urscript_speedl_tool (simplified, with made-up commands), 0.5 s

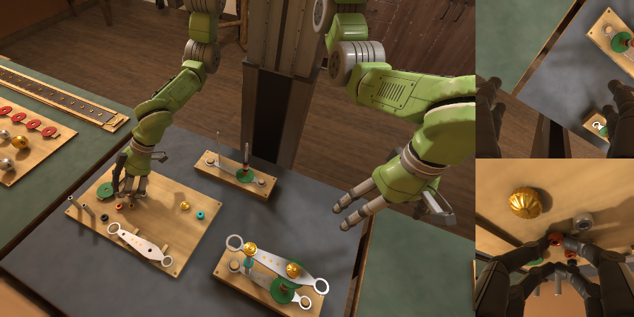R -317 644 406, -46 81 -35, 61 0 -80, 15, tips 18 -13 147, 18 17 147, -18 5 146, -18 -7 146. L 279 459 247, 0 100 0, -99 0 -16, 126, tips 18 74 147, 18 -74 147, -18 -74 147, -18 74 147. Base. Camera 1540, 1 77 64, 100 -1 0

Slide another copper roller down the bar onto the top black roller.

right: speedl(in_tool([-0.022, 0.023, -0.108, -0.04, 0.00, -0.06]), a=5)
right: rq_move(255)
right: set_thumb([0.000, -0.007, 0.002])
right: set_index([0.000, 0.009, 0.004])
right: set_middle([0.000, 0.010, 0.006])
right: set_ring([0.000, -0.010, 0.004])
left: speedl(in_tool([0.000, 0.000, 0.000, 0.00, 0.00, 0.00]), a=5)
left: rq_move(0)
left: set_thumb([0.000, 0.000, 0.000])
left: set_index([0.000, 0.000, 0.000])
left: set_middle([0.000, 0.000, 0.000])
left: set_ring([0.000, 0.000, 0.000])
set_base([0.000, 0.000, 0.000])
